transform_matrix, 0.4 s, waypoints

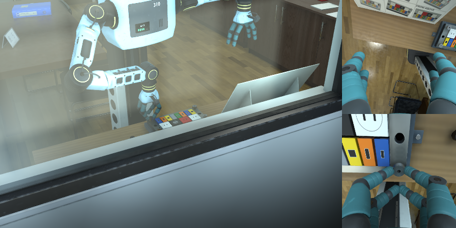R 221 -94 63, -9 1 -100, -14 -99 1, 14, tips 18 -15 130, 19 15 131, -19 6 127, -19 -5 127. L 322 361 337, 0 0 -100, 0 -100 0, 112, tips 19 66 131, 19 -66 131, -19 -66 131, -19 66 131. Base. Camera 1537 -896 966, -71 49 -51, 59 81 -3
right matrix: 0.985 -0.144 -0.091 0.221 -0.144 -0.990 0.008 -0.094 -0.091 0.005 -0.996 0.063; gripper: 0.014; thumb: 0.018 -0.015 0.130; index: 0.019 0.015 0.131; middle: -0.019 0.006 0.127; ring: -0.019 -0.005 0.127
left matrix: 1.000 -0.001 -0.001 0.322 -0.001 -1.000 -0.003 0.361 -0.001 0.003 -1.000 0.337; gripper: 0.112; thumb: 0.019 0.066 0.131; index: 0.019 -0.066 0.131; middle: -0.019 -0.066 0.131; ring: -0.019 0.066 0.131
base: 0.000 0.000 0.000

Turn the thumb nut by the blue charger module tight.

right matrix: 0.366 -0.930 -0.032 0.232 -0.927 -0.368 0.076 -0.081 -0.083 0.001 -0.997 0.063; gripper: 0.000; thumb: 0.018 0.000 0.124; index: 0.019 -0.008 0.120; middle: -0.019 -0.006 0.121; ring: -0.019 0.005 0.121
left matrix: 1.000 -0.001 0.000 0.322 -0.001 -1.000 -0.002 0.361 0.000 0.002 -1.000 0.337
